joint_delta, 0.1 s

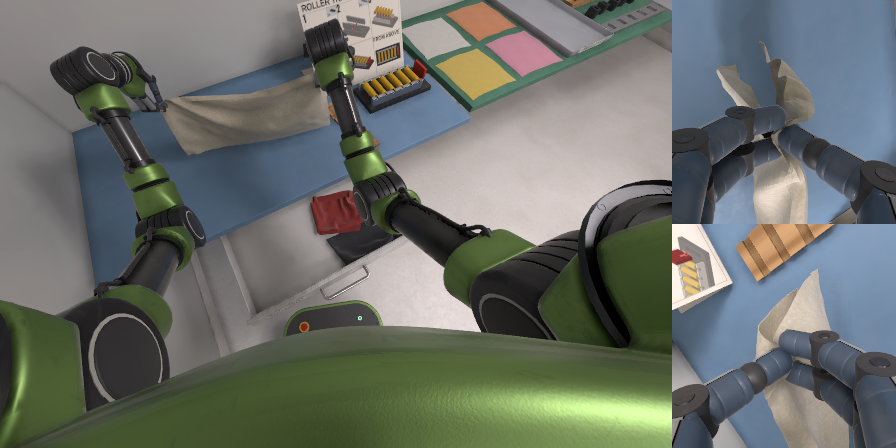R joints -15 43 82 -15 -64 -164, 799 -68 1033, 37 2 -93, -93 4 -37, 0, tips 0 -4 140, 12 5 144, -12 7 144. L joints 18 41 86 20 -69 158, 770 399 1032, 36 2 -93, 93 -10 35, 0, tips 0 5 141, 12 -7 144, -12 -7 144. Torso joints 561. Base. Head -9 66. Camera 95 -7 1544, 40 -6 -91, -15 -99 0

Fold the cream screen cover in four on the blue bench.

R510516481480535514500t500518489i500483491m500483491 L485544425524565476500t500481489i500517491m500516492 B500500500
